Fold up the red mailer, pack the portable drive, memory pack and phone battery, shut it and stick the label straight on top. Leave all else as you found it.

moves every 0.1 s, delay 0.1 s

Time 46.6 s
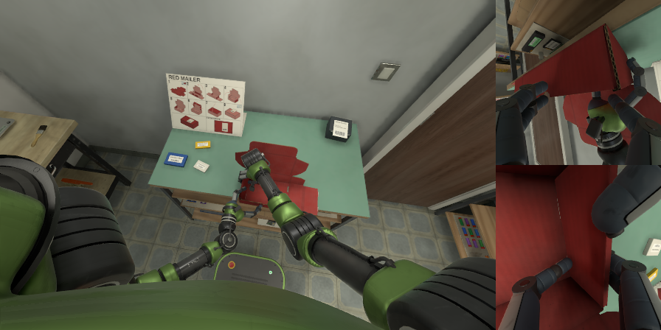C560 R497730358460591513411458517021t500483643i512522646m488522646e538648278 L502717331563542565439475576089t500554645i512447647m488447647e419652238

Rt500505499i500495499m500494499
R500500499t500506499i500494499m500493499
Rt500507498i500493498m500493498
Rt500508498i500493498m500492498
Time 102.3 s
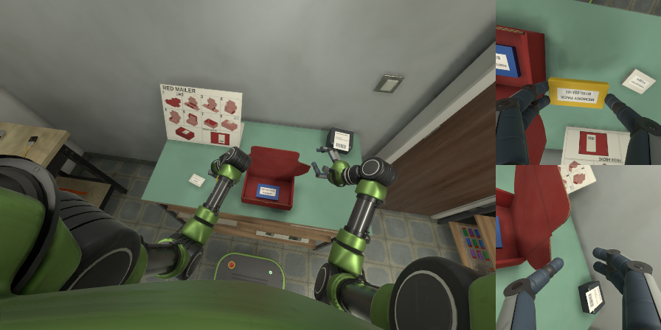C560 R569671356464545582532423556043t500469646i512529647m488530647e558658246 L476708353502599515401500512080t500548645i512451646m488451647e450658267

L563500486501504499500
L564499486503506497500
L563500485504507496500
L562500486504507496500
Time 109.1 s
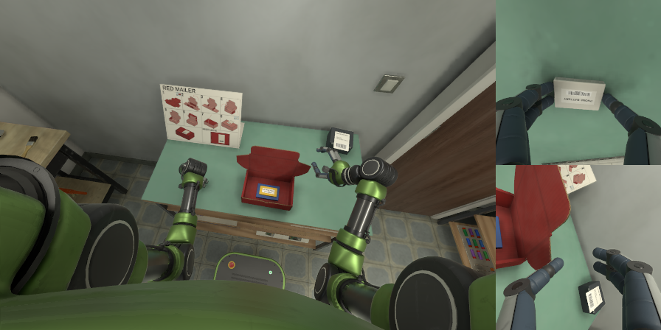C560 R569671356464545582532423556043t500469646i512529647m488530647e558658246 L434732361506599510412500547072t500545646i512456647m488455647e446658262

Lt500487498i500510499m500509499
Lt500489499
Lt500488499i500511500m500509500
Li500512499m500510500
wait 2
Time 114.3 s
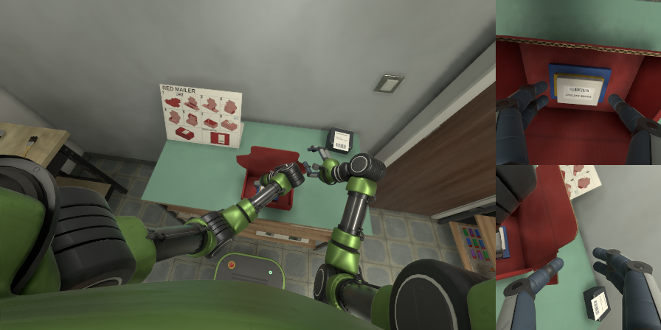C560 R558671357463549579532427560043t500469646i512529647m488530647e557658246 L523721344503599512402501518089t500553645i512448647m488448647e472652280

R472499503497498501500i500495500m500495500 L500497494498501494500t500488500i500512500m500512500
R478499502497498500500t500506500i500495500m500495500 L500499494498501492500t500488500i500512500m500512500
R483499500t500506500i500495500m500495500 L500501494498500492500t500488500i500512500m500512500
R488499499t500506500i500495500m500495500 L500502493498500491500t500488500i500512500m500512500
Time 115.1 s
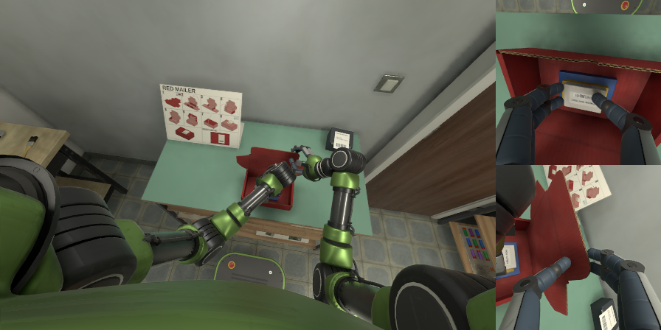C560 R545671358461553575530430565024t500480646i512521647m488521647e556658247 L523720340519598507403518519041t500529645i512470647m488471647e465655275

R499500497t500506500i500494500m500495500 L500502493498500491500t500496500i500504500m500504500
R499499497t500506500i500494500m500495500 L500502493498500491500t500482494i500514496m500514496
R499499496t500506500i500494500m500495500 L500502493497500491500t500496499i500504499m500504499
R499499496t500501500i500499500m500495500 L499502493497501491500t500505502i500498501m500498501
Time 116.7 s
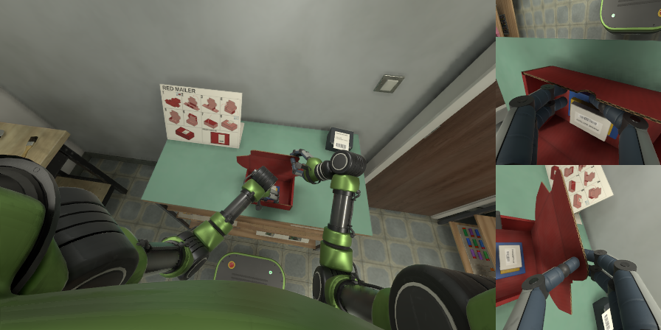C560 R544671356461553575531431565000t500493643i512511645m488506646e556658245 L524723332547588498413547517031t500525646i512476646m488477647e454658267

R498506492510496497500
R498514486519493494500
R497517483526491492500
R498519484528491491500t500527482m500473483
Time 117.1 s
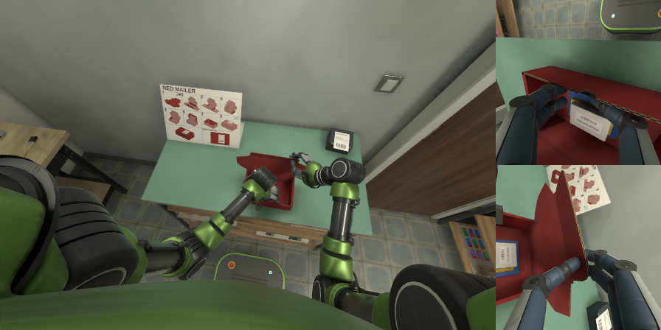C560 R544673353458544579524421557000t500496642i512512645m488507646e555659240 L524723332548588498413547517031t500525646i512476646m488477647e454658267

R499521488529492489500
R500522492528493488500t500524484i500473486m500471482
R500523495528494487500
R500522496527495487500
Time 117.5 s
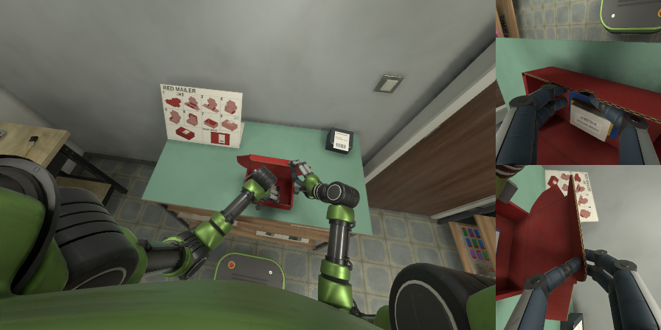C560 R543678350453520586509404527000t500497642i512512645m488508646e551657225 L524723332547588498413547517031t500525646i512476647m488477647e455658268

R500522497527496486500
R500521498527497486500i500476488
R500520500527498486500
R500519501527498487500
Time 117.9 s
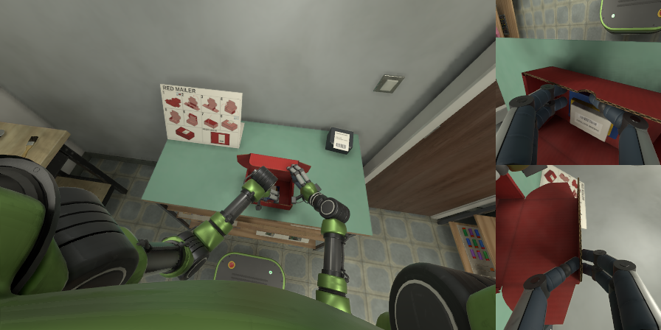C560 R543683350451501587494400497000t500496643i512510645m488508646e550656218 L524723332547588498413547517031t500525646i512476647m488477647e455658268

R500518503526500490500
R500517504526501492500
R500514503519502494500
R500509502510501497500
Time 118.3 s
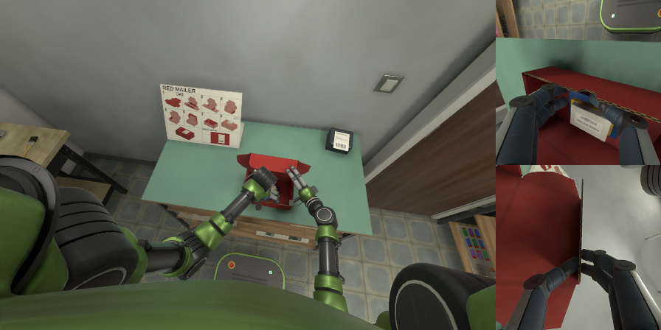C560 R543688351449475582481410461000t500495643i512510645m488507646e550656219 L524723332547588498413547517031t500525646i512476646m488477647e454658268

R499501498497500501500
R498494496485499505500m500470481
R498490494477499507500
R498487493472499508500
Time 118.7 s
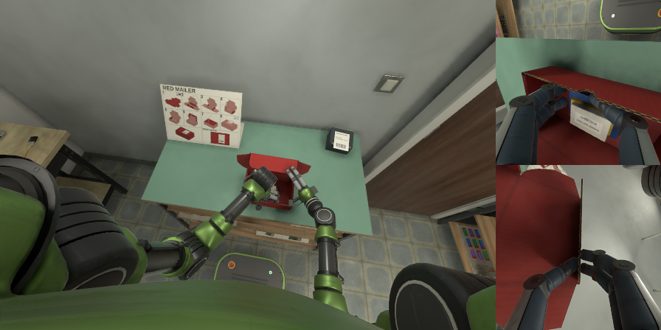C560 R543687351449478583483408465000t500495643i512510645m488507645e550656219 L524723332547588498413547517031t500525646i512476646m488477647e454658267

R498486494470501509500
R498485496470504510500
R499485498472508511500
R499484499473510512500 Li500499501
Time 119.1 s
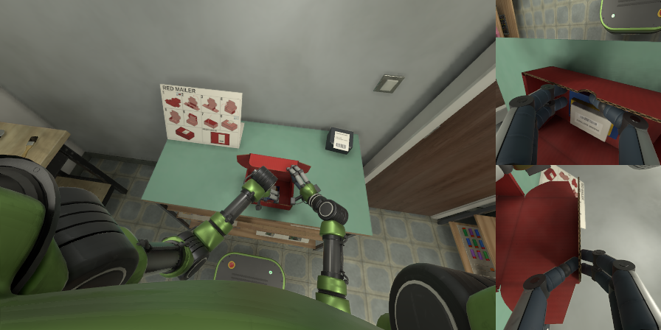C560 R543683350451499587492400494000t500495643i512509645m488507645e549656216 L524723332547588498413547517031t500525646i512476646m488477647e454658267

R499485500476509511500t500515491i500488494m500483491 L500494500
R499488500481506509500t500501499i500499499m500498499 L500482503
R500491501487503506500t500499500i500502500m500501500 L498468505501501500500
R500493502490502505500t500498500i500503500m500502499 L491458505502502500500i500501499
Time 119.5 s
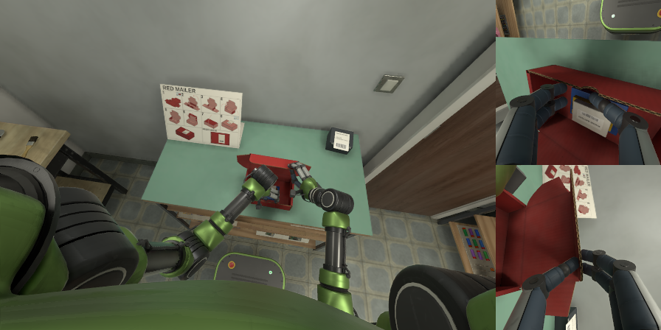C560 R543679350460521589508404526000t500493643i512510645m488508646e551656219 L524719333547588498413547517032t500525646i512475647m488477647e455658267

R504493501492501504500t500497500i500503500m500503499 L478459505503504500500
R511494499494500503500t500491501i500507501m500507500 L460470507505507500500
R522495496496500502500t500483501i500512501m500514500 L447481510507510500500
R534497493t500486502i500509502m500512501 L439488511509511500500
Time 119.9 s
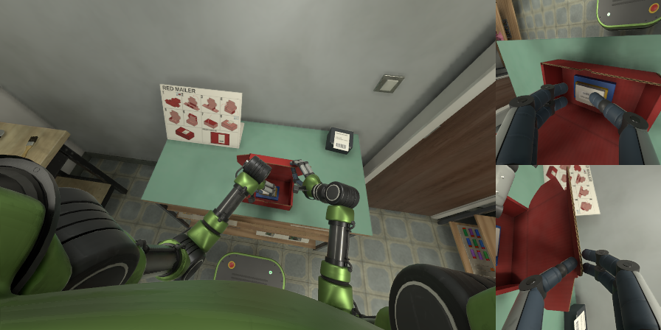C560 R546677350460527587513407535009t500488644i512515645m488513646e551657223 L515706335547588499415546525031t500525646i512476646m488477647e452658265

R541498493499497498500i500506501 L437489512510511499500
R542500493500491494500i500503501 L436490513510511500500
R537500496501483489500t500498500 L439489515510512500500
R531500499502476485500t500499500 L443487518510514500500
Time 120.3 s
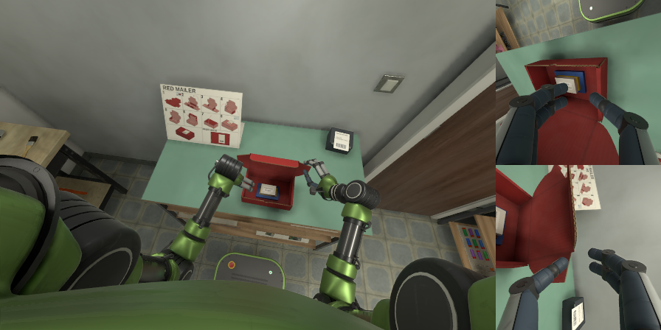C560 R560676348455530584507407537030t500476645i512523647m488523646e550658229 L493702340548587502420543541031t500525646i512476646m488477647e445658256

R526500501503472482500 L451486522511515499500
R524499501503469481500 L459485526511516499500
R523499501503468480500 L467483529511516499500
R522499501503467479500 L472481532511517498500
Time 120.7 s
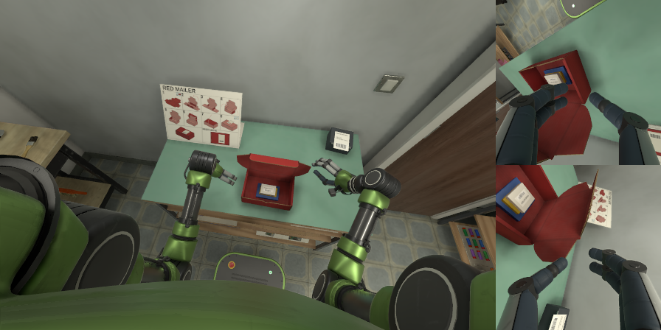C560 R569677348436539566475408530031t500475645i512524647m488523646e556658242 L476698349550586504430538561031t500525646i512476646m488477647e445658252

R521500501504467479500 L477481532511518497500
R518500502506468479500 L482481532512520496500
R515501503509469479500 L490482530513521495500
R511502503512470480500 L499483528514522493500
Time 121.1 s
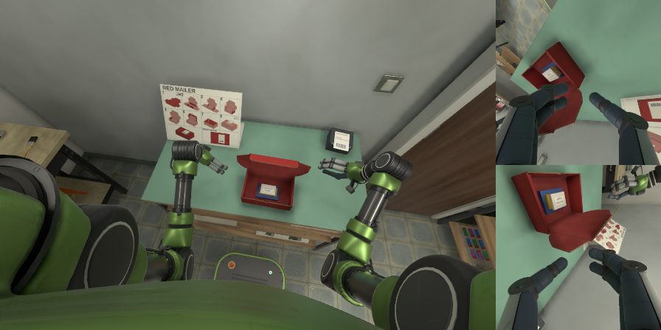C560 R576677348426554541445417509031t500475645i512524647m488523646e564657254 L469691360555584503448531580031t500525646i512476646m488477647e446659259

R508503503515472481500 L509484525515523491500
R505505503517473483500 L516485522515523489500
R502506503519474484500 L517488518513520490500
R500506504521474485500 L512492511509512493500
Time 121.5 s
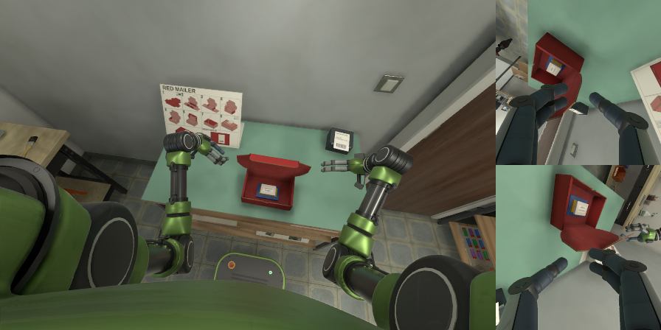C560 R579679349428563527431431477031t500475645i512524647m488523646e566656258 L471686368563578501472522594031t500525646i512476646m488477647e446658267

R498507504523474485500
R497507504525474486500
R497508504526474486500
R497508504526475486500
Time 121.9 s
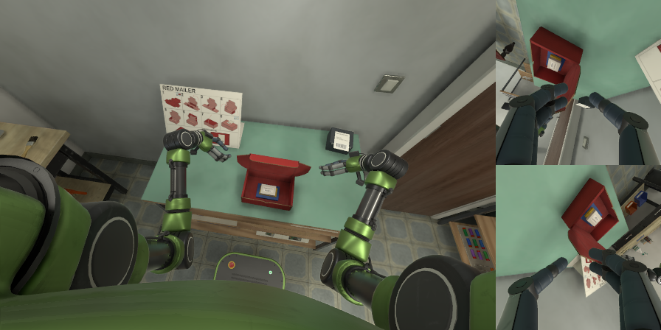C560 R578682350432570522436459435031t500475645i512524647m488523646e564657254 L475684371567574500484515597031t500525646i512476646m488477647e445658270

R498507504522479488500
R498504502513487493500
hold
hold
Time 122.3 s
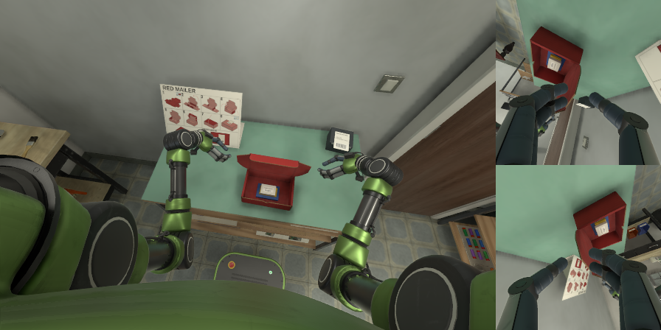C560 R578684352436574523450484415031t500475645i512524647m488523646e562657251 L475684371568574500483516597031t500525646i512476646m488477647e445658270

R500499499
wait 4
R499499498
hold
hold
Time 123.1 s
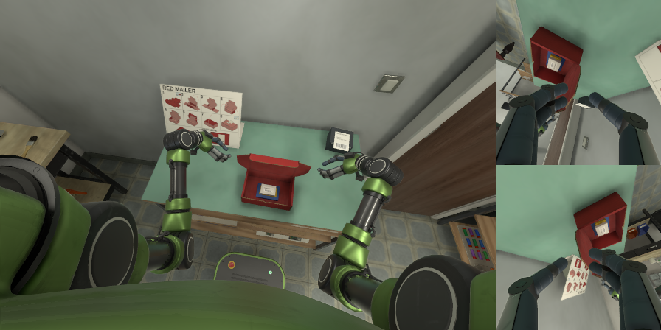C560 R578684352436573523450484415031t500475645i512524647m488523646e562657251 L475684371568574500483516597031t500525646i512476646m488477647e445658270

R500499499
hold
R499500499 L500500499
R492506499500501500500 L508505498500501500500
R483513498t500503500i500496500m500497500 L517512497500502500500t500496500i500503500m500503500
R477517500500502500500t500505500i500495500m500496500 L524517496t500494500i500505500m500505500
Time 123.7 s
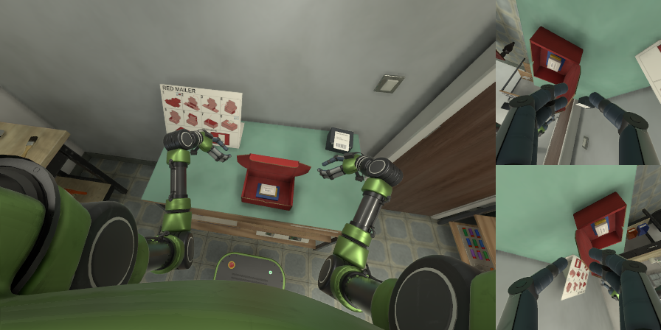C560 R577685352436574524450484415031t500475645i512524647m488523646e561658250 L475685371568574500484516597031t500525646i512476646m488477647e445658269

R475519502i500495500m500496500 L526519496m500505500
R476518504t500505500i500495500m500496500 L525518497t500494500i500505500m500505500
R477517505t500505500i500495500m500496500 L524517497500500500500t500494500i500505500m500505500
R481515505i500495500m500496500 L521515497t500494500i500505500m500505500
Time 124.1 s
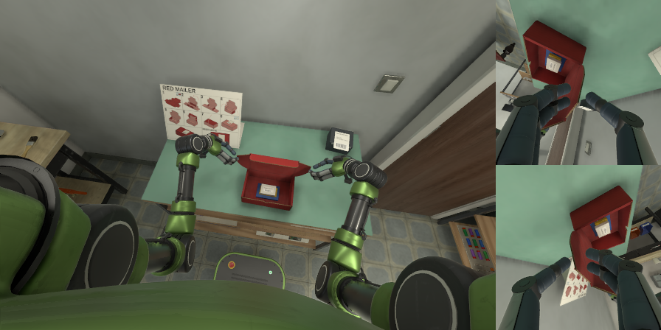C560 R569691353437574524449484416022t500480645i512519647m488519646e559658247 L484691370567574498485516598021t500519646i512481646m488482647e446658268

R483512504t500499500i500494500m500496500 L518513496t500494500i500505500m500505500
R489507501t500498500i500494500m500496500 L511508496t500494500i500505500m500505500
R494503498t500498500i500494500m500496500 L505504496t500494500i500505500m500505500
R498500497i500494500m500496500 L501501496t500500499i500505500m500505500
